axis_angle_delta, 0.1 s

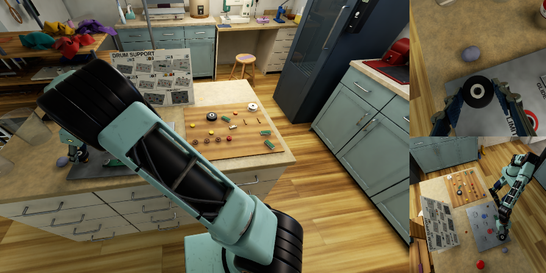R 460 563 76, 7 46 -88, 99 -15 0, 57. Base. Camera -2 123 611, 66 -10 -74, -15 -99 0

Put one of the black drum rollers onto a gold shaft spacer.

position: 0.0 0.0 -0.5; rotation: 0.47 -0.82 -0.31 0.1; gripper: 5.1
